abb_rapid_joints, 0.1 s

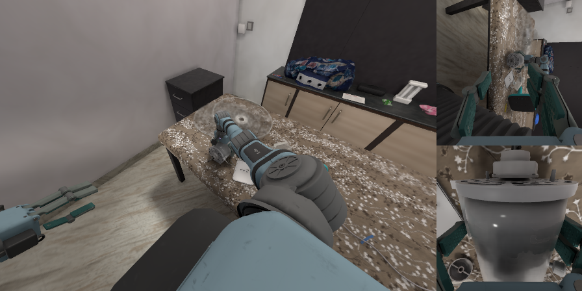R joints 42 35 34 24 -86 62, 406 -501 44, -6 -1 -100, 100 -1 -6, 120. L joints 35 8 105 70 -104 -135, 442 53 315, 17 -85 -51, 3 -51 86, 58. Torso joints 283. Camera 71 -59 702, 44 -51 -74, -76 -65 0
T_ROB_R: MoveAbsJ [41.7,34.8,34.4,23.5,-85.6,62.3], vmax, fine, tool0;
T_ROB_R: g_MoveTo 120.0;
T_ROB_L: MoveAbsJ [34.7,7.8,104.9,69.5,-104.3,-134.5], vmax, fine, tool0;
T_ROB_L: g_MoveTo 58.4;
Set_torso [282.7];

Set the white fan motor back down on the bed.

T_ROB_R: MoveAbsJ [41.0,34.9,36.4,23.5,-86.7,63.0], vmax, fine, tool0;
T_ROB_L: MoveAbsJ [34.7,7.8,105.0,69.6,-104.3,-134.5], vmax, fine, tool0;
